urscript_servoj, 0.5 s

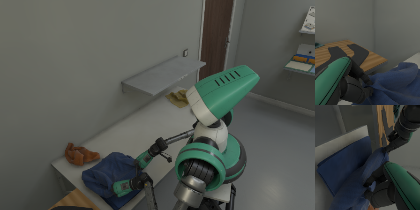R joints 15 34 -51 121 9 -58 -31, 411 -40 124, 62 -24 -75, 22 97 -13, 0, tips 9 43 122, 17 55 124, 6 45 63, -10 43 56, -22 42 51. L joints 20 42 -60 113 -28 -76 130, 477 150 125, 62 -23 -75, -60 -75 -26, 0, tips 11 -35 124, 17 -51 125, 7 -45 63, -10 -43 56, -22 -41 51. Torso joints 377. Base. Camera -47 826 1170, 30 -79 -53, -94 -34 -2
servoj([0.2540, 0.5955, -0.8840, 2.1131, 0.1593, -1.0113, -0.5333]) # right
rq_move(255) # right
set_thumb([0.009, 0.043, 0.122]) # right
set_index([0.017, 0.055, 0.124]) # right
set_middle([0.006, 0.045, 0.063]) # right
set_ring([-0.010, 0.043, 0.056]) # right
set_little([-0.022, 0.042, 0.051]) # right
servoj([0.3468, 0.7293, -1.0518, 1.9787, -0.4842, -1.3312, 2.2775]) # left
rq_move(255) # left
set_thumb([0.011, -0.035, 0.124]) # left
set_index([0.017, -0.051, 0.125]) # left
set_middle([0.007, -0.045, 0.063]) # left
set_ring([-0.010, -0.043, 0.056]) # left
set_little([-0.022, -0.041, 0.051]) # left
set_torso([0.377])
set_base([0.000, 0.000, 0.0000])

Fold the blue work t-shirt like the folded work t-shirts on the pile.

servoj([0.1488, 0.5766, -0.9370, 2.1046, -0.0041, -0.9651, -0.4772]) # right
set_thumb([0.017, 0.062, 0.114]) # right
set_index([0.021, 0.035, 0.115]) # right
set_middle([0.006, 0.044, 0.063]) # right
set_little([-0.021, 0.041, 0.051]) # right
servoj([0.2436, 0.7772, -1.0809, 1.9789, -0.5983, -1.3025, 2.3867]) # left
set_thumb([0.018, -0.062, 0.114]) # left
set_index([0.022, -0.025, 0.112]) # left
set_little([-0.021, -0.041, 0.052]) # left
set_base([0.000, 0.000, -0.0001])
